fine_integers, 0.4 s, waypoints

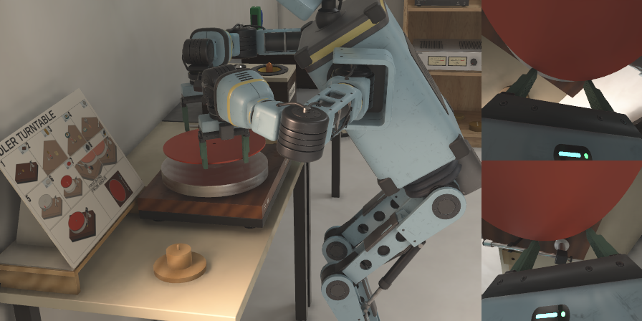R 480 65 162, -3 6 -100, 94 34 -1, 91. L 384 321 165, 2 -9 -100, -93 -36 2, 91. Base. Camera 101 1946 856, 14 -91 -39, -99 -13 -5
48018,6528,16169,-17741,-25166,-546,9076,38404,32145,16486,25367,-17424,966,9065,0,0,0

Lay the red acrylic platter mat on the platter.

46970,9366,14227,-18193,-24650,-741,9026,38222,34242,14440,24906,-18033,1093,8995,3,-20,1
